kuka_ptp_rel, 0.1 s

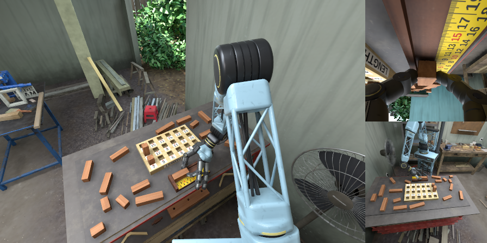R joints -12 39 -14 121 53 64 107, 513 170 63, -35 61 -71, -87 -50 0, 25, tips 0 -25 175, 30 117 163, 0 24 177, -30 117 163. Torso joints 492. Base. Camera 25 202 823, 76 -1 -65, -2 -100 0

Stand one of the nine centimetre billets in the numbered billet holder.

PTP_REL {A1 -0.16, A2 -2.33, A3 0.19, A4 0.08, A5 -1.20, A6 0.49, A7 -1.40}
GRIP(10.3)
SET_thumb({thumb_x 0.0, thumb_y 1.0, thumb_z 0.3})
SET_index({index_x 0.0, index_y -2.0, index_z 1.5})
SET_middle({middle_x 0.0, middle_y -0.9, middle_z -1.1})
SET_ring({ring_x 0.0, ring_y -1.9, ring_z 1.4})
